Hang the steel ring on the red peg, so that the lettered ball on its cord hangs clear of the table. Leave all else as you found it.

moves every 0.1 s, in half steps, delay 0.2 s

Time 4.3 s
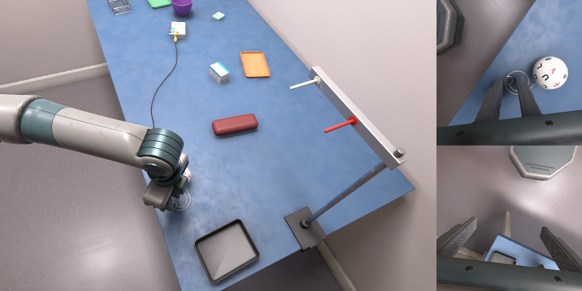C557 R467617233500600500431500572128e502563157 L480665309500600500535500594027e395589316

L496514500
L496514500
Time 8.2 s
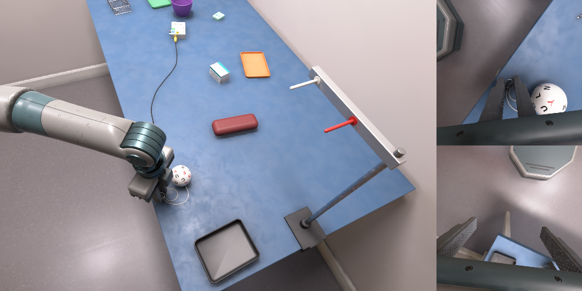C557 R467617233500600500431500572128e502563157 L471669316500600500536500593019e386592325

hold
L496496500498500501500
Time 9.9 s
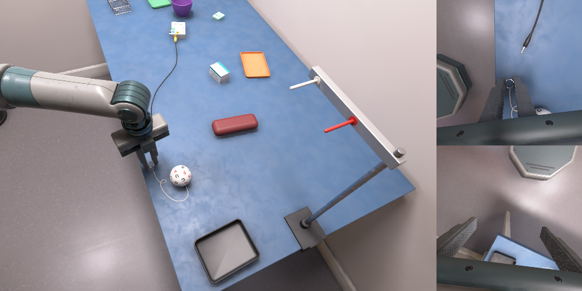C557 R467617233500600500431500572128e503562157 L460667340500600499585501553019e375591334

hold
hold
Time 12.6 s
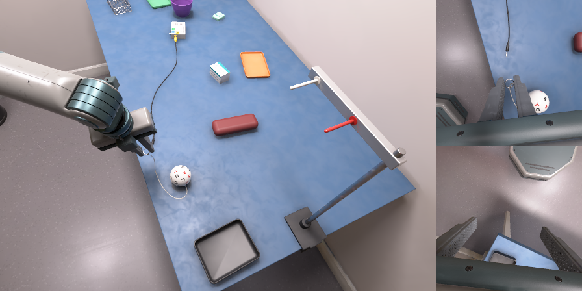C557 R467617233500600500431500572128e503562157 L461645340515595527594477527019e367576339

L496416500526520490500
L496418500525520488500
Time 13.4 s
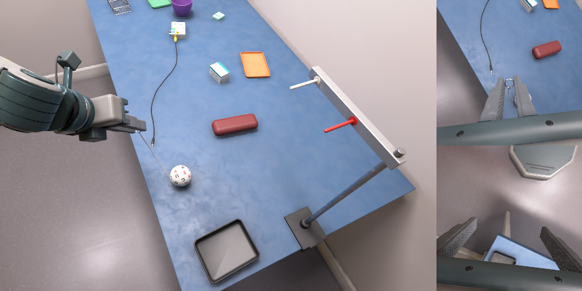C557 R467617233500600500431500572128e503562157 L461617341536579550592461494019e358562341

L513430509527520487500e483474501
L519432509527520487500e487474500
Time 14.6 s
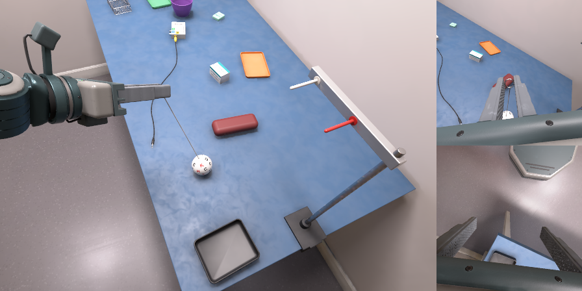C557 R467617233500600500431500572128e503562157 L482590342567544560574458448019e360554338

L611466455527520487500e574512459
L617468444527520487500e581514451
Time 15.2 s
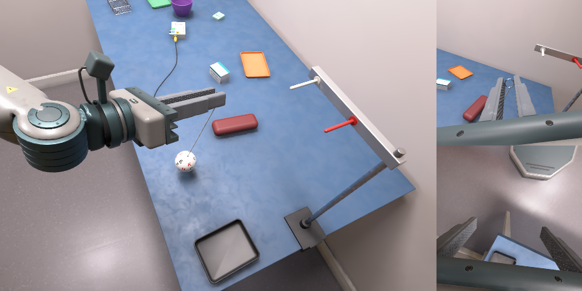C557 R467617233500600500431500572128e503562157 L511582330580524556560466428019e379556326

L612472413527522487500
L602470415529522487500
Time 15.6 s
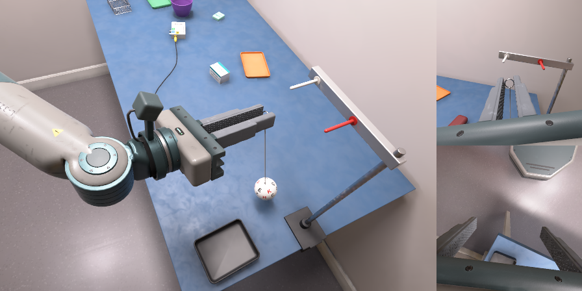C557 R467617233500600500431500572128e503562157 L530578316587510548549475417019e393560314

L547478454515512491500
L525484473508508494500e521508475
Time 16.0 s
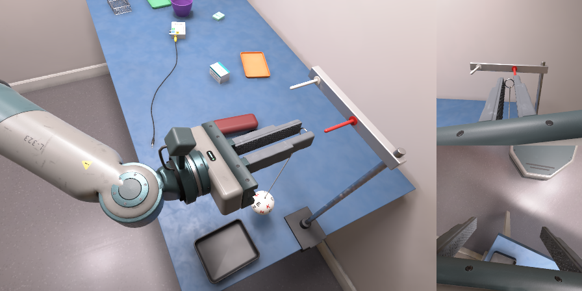C557 R467617233500600500431500572128e503562157 L540575307591501542542482411019e399563307

hold
hold
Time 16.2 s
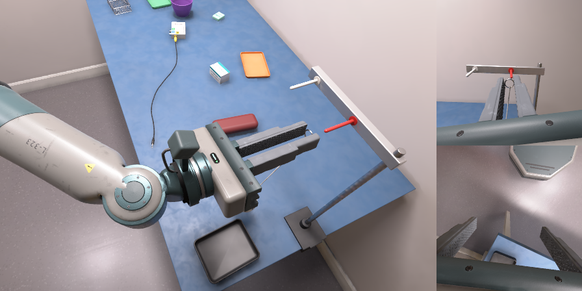C557 R467617233500600500431500572128e503562157 L541574307591501542541482411019e400562307

hold
hold
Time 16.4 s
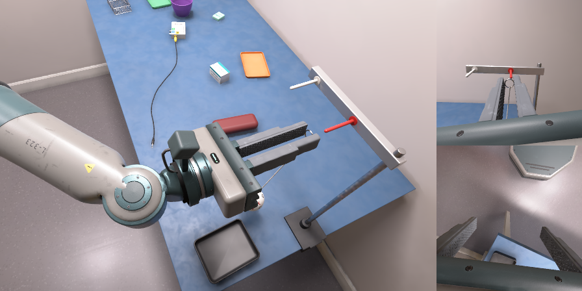C557 R467617233500600500431500572128e503562157 L541574307591501542541482411019e400562307

hold
hold
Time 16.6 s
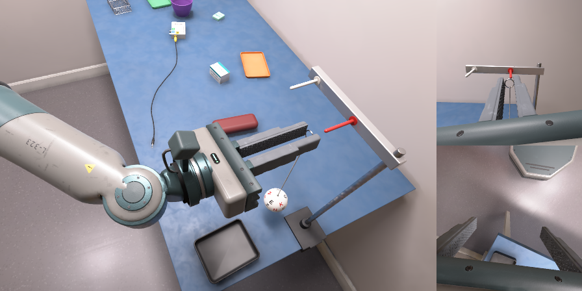C557 R467617233500600500431500572128e503562157 L541574306591501542541482411019e400562307

hold
hold
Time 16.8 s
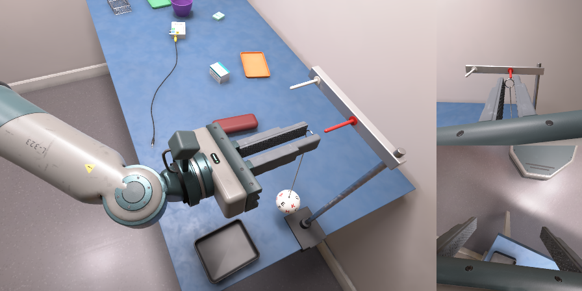C557 R467617233500600500431500572128e503562157 L541574306591501542541482411019e400562307

hold
hold
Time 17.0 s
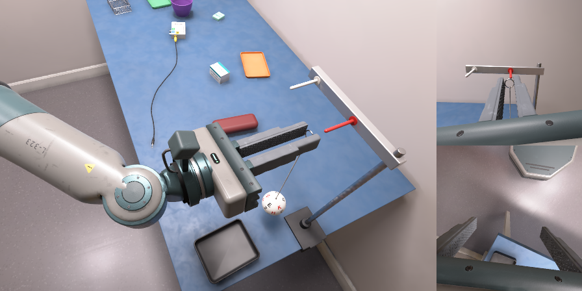C557 R467617233500600500431500572128e503562157 L541574306591501542541482411019e400562307

hold
hold
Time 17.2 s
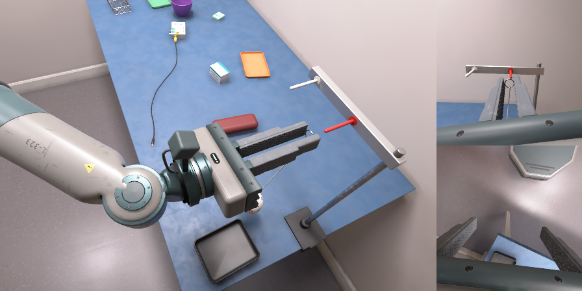C557 R467617233500600500431500572128e503562157 L541574307591501542541482411019e400562307

hold
hold
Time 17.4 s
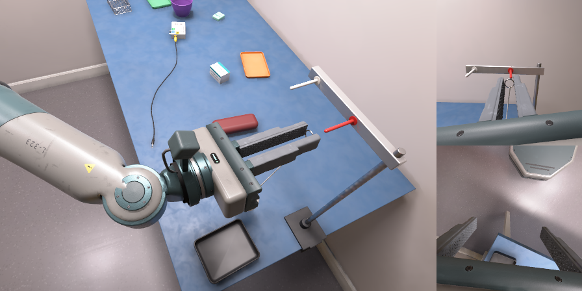C557 R467617233500600500431500572128e503562157 L541574307591501542541482411019e400562307

hold
L496498500
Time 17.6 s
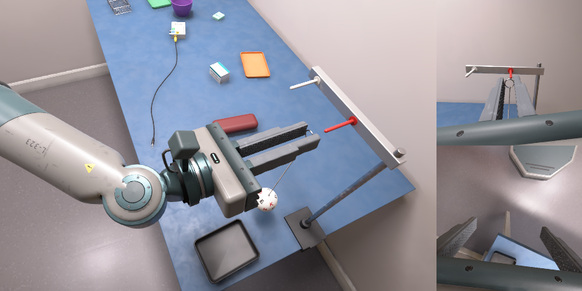C557 R467617233500600500431500572128e503562157 L541574307591501542541482411019e400562307

hold
hold
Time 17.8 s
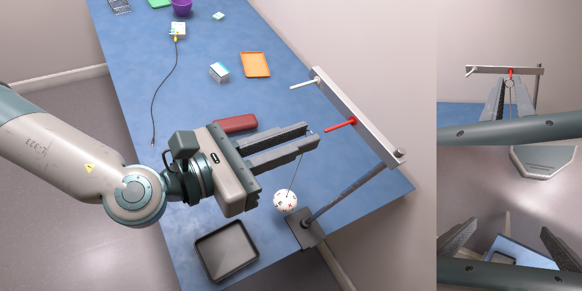C557 R467617233500600500431500572128e503562157 L541574307591501542541482411019e400562307

hold
hold
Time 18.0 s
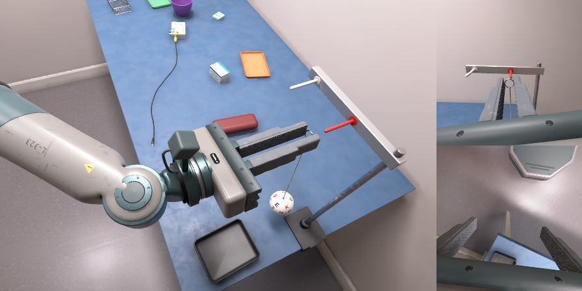C557 R467617233500600500431500572128e503562157 L541575307591501542541482411019e400562307

hold
hold
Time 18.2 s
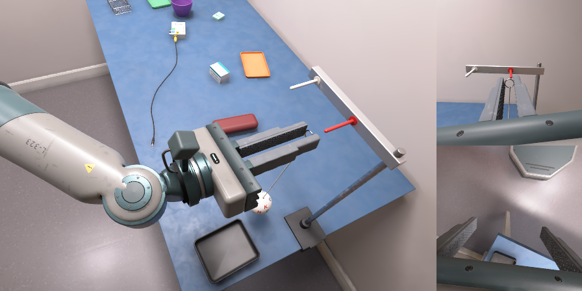C557 R467617233500600500431500572128e503562157 L541575307591501542541482411019e400562307

hold
hold
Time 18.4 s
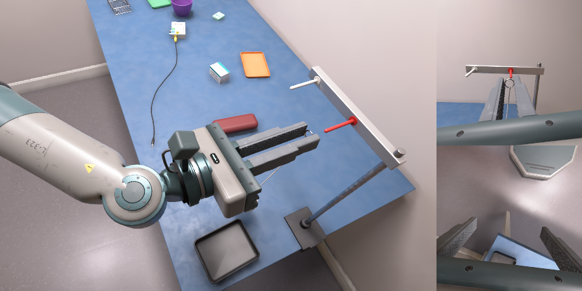C557 R467617233500600500431500572128e503562157 L541575307591501542541482411019e400562307

hold
hold
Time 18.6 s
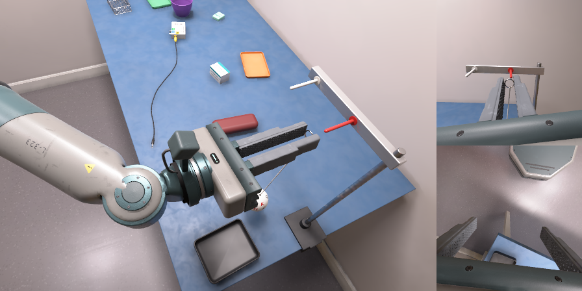C557 R467617233500600500431500572128e503562157 L541575307591501542541482411019e400562307

hold
hold
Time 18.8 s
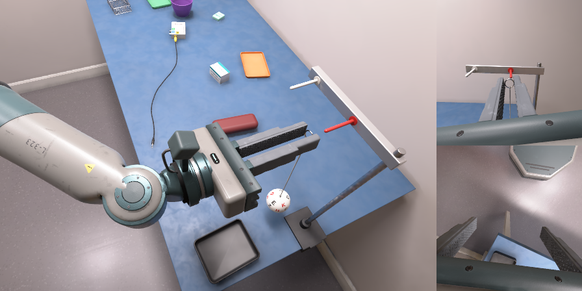C557 R467617233500600500431500572128e503562157 L541575307591501542541482411019e400562307

hold
hold
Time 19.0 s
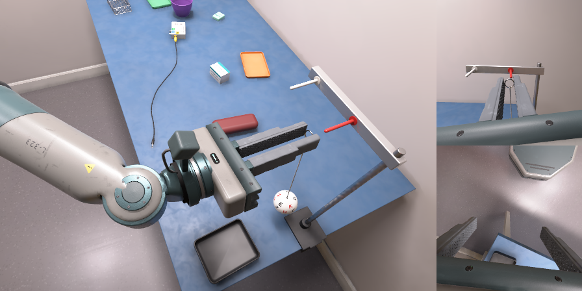C557 R467617233500600500431500572128e503562157 L541575307591501542541482411019e400562307

hold
hold
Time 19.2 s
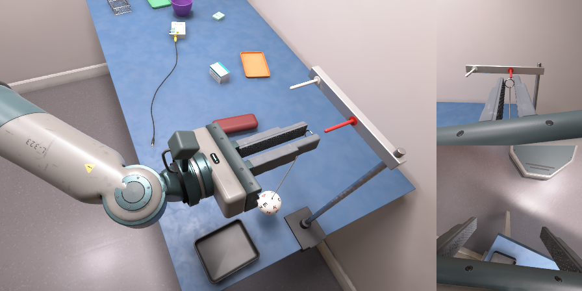C557 R467617233500600500431500572128e503562157 L541575307591501542541482411019e400562307

hold
hold
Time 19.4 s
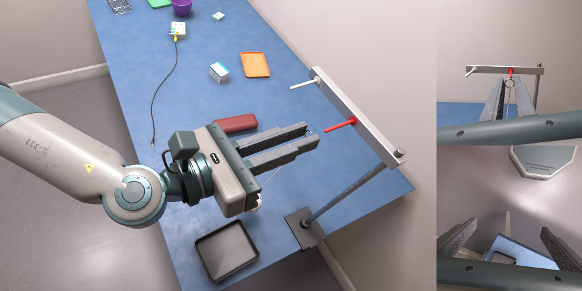C557 R467617233500600500431500572128e503562157 L541575307591501542541482411019e400562307

hold
hold
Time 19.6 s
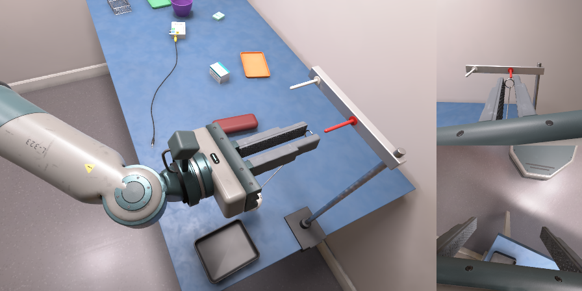C557 R467617233500600500431500572128e503562157 L541575307591501542541482411019e400562307

hold
hold
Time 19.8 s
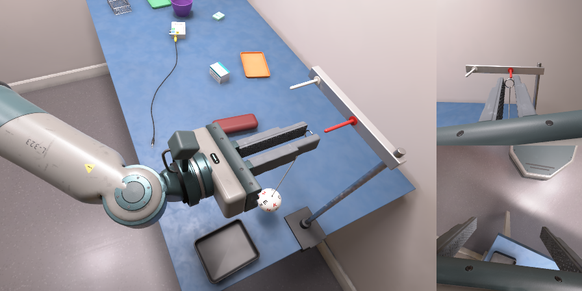C557 R467617233500600500431500572128e503562157 L541575307591501542541482411019e400562307

hold
hold
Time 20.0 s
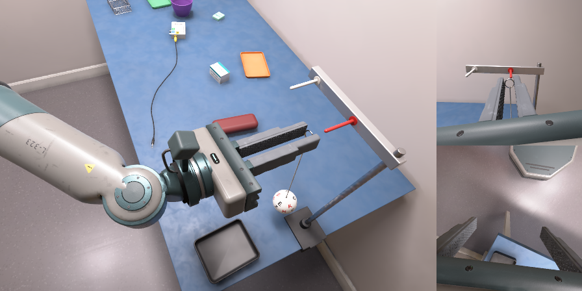C557 R467617233500600500431500572128e503562157 L541575307591501542541482411019e400562307

hold
hold
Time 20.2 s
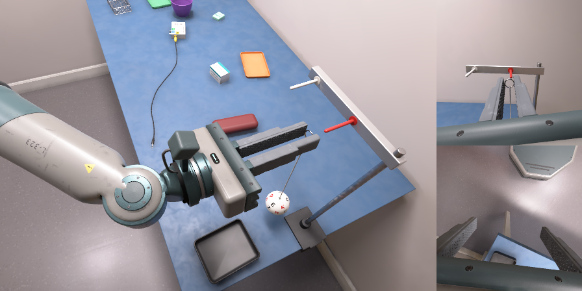C557 R467617233500600500431500572128e503562157 L541575307591501542541482411019e400562307

hold
hold
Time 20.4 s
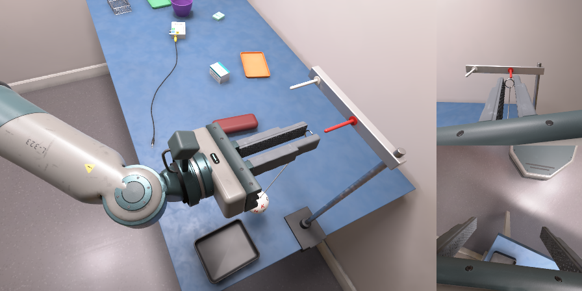C557 R467617233500600500431500572128e503562157 L541575307591501542541482411019e400562307

hold
hold
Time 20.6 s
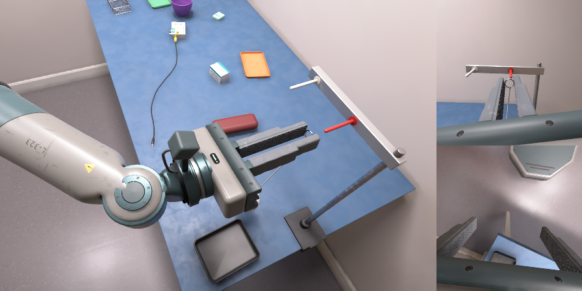C557 R467617233500600500431500572128e503562157 L541575307591501542541482411019e400562307

hold
hold
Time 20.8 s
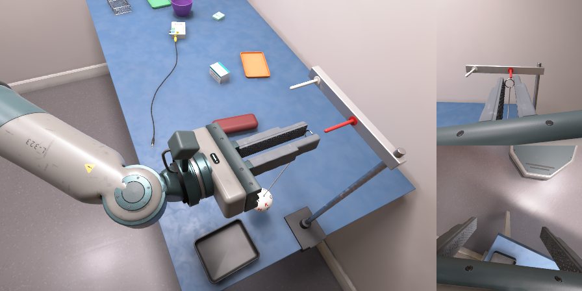C557 R467617233500600500431500572128e503562157 L541575307591501542541482411019e400562307

hold
hold
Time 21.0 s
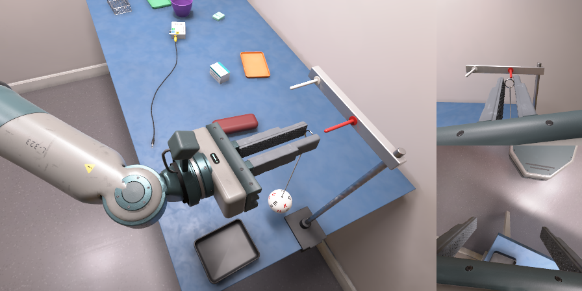C557 R467617233500600500431500572128e503562157 L541575307591501542541482411019e400562307

hold
hold
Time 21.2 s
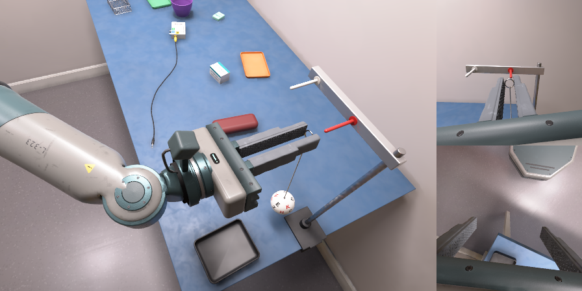C557 R467617233500600500431500572128e503562157 L541575307591501542541482411019e400562307

L501496502
L505496502
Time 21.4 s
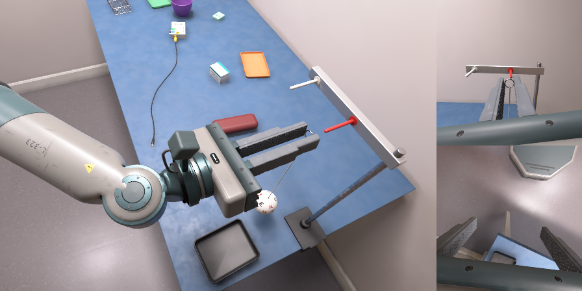C557 R467617233500600500431500572128e503562157 L541575307591501542541482411019e400562307

L513494505
L519494507
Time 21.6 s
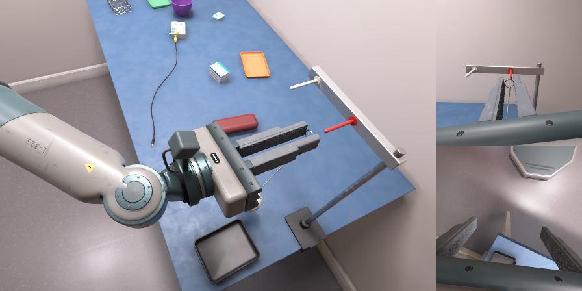C557 R467617233500600500431500572128e503562157 L542574307591501541541482411019e400562306

L527494510
L529494511
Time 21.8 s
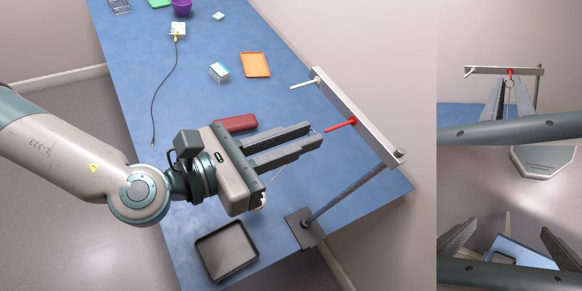C557 R467617233500600500431500572128e503562157 L543574307591501542541482411019e401563305

L530494513
L529496515
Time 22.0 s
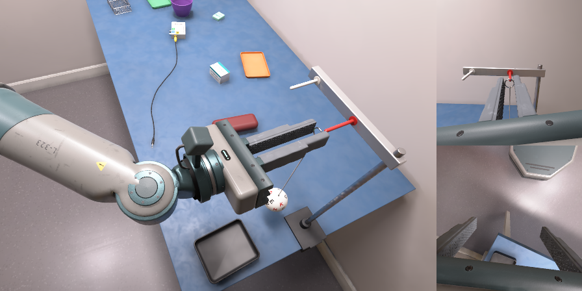C557 R467617233500600500431500572128e503562157 L546574308591501542541482411019e403564303

L531496514
L529498515
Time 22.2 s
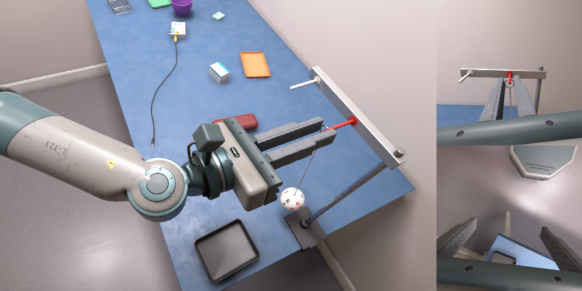C557 R467617233500600500431500572128e503562157 L549574309591501541541482411019e404565301

L528498513
L526502514
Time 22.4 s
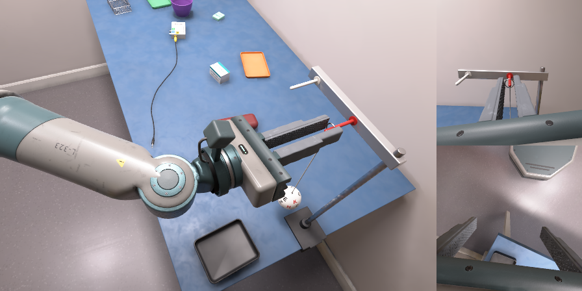C557 R467617233500600500431500572128e503562157 L552574311591501541541482411019e406566298

L520502510
L510502508
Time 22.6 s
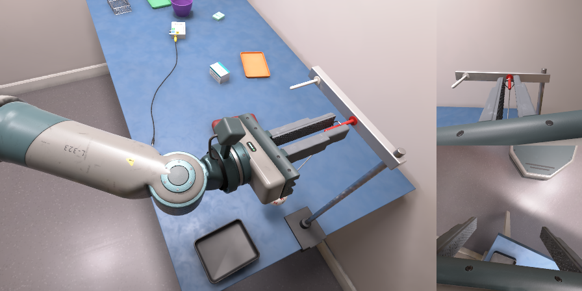C557 R467617233500600500431500572128e503562157 L555574312591501541541482410019e408568295

L503500503
hold
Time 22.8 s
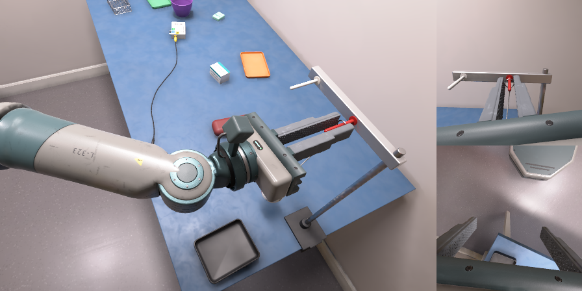C557 R467617233500600500431500572128e503562157 L556575312591501541541482411019e410569293

hold
hold
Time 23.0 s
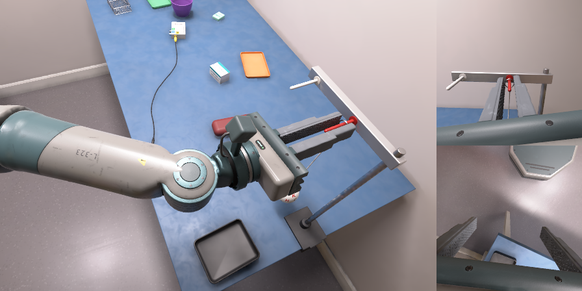C557 R467617233500600500431500572128e503562157 L557575313591501541541482411019e410569292

hold
hold
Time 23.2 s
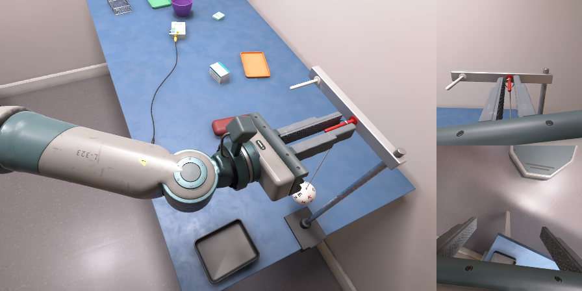C557 R467617233500600500431500572128e503562157 L557575313591501541541482411019e410569292

L494496501500500500523
hold
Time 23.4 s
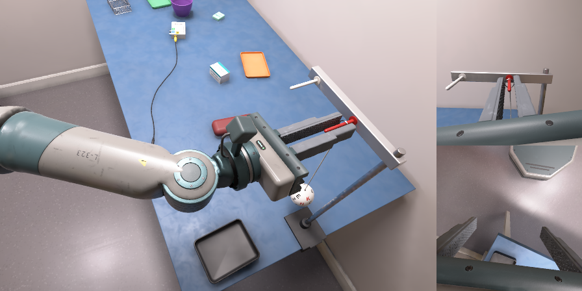C557 R467617233500600500431500572128e503562157 L557575313591501542541482411019e410569292

hold
hold
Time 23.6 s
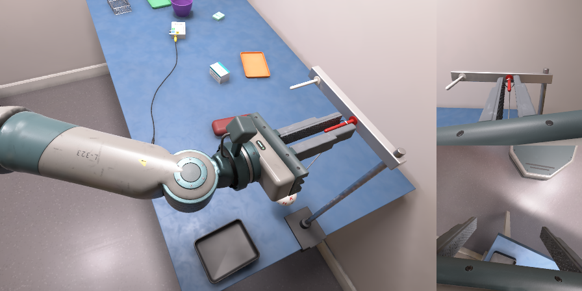C557 R467617233500600500431500572128e503562157 L557575313591501542541482411042e410569292

L496498500499500498508
L488498497
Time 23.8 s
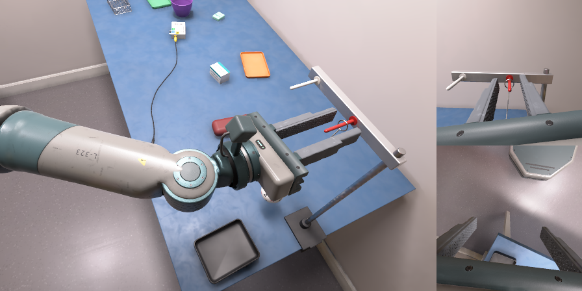C557 R467617233500600500431500572128e503562157 L557575313591501541541482411042e410569292

L476498491500500500510
L456498481
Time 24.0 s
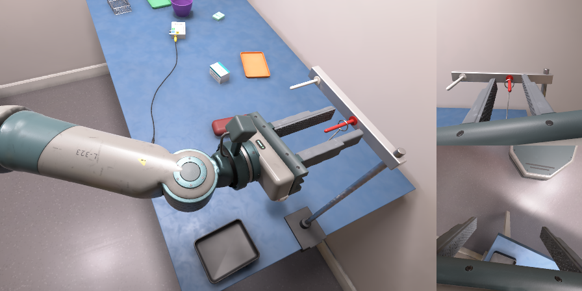C557 R467617233500600500431500572128e503562157 L556575313591500542541482411060e410569293

L435496473500500500510
L417496464e455468565
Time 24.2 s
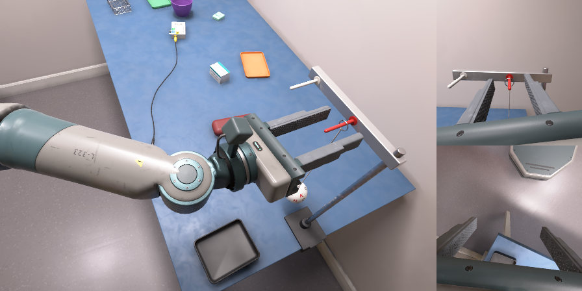C557 R467617233500600500431500572128e503562157 L554575312591501542541482411060e408568296

L404498459500500500510e451464565
L403498457
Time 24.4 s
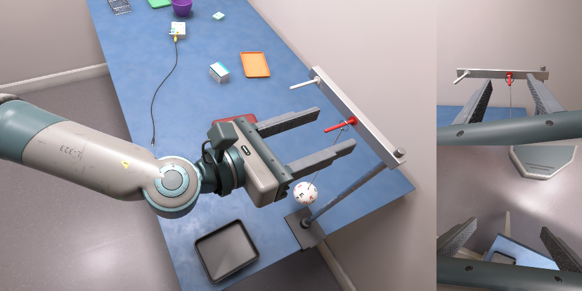C557 R467617233500600500431500572128e503562157 L548575309591500542541482411070e404565302

L411498460
L428498469
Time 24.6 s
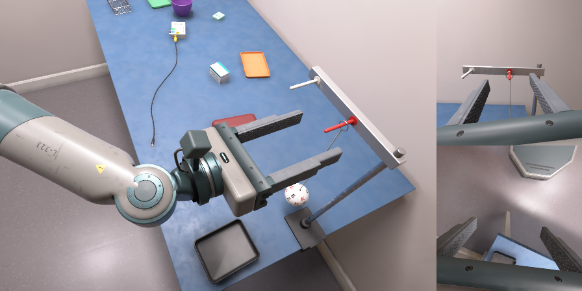C557 R467617233500600500431500572128e503562157 L540575305591500542541482411080e399562307

L447498476
L466500485
